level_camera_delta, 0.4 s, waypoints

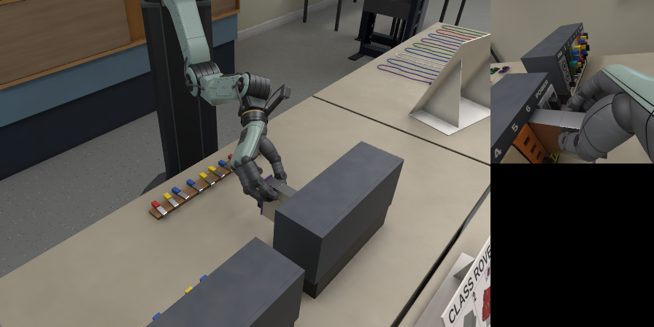R 68 595 689, 53 68 -50, -69 1 -72, 21, tips 19 36 148, 30 76 150, 8 76 149, -14 51 68. Base. Camera 754, 0 60 80, 100 0 0

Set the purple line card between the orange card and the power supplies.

R502499498499498501485t503528490i498485495m499486495r500500500 B500500500
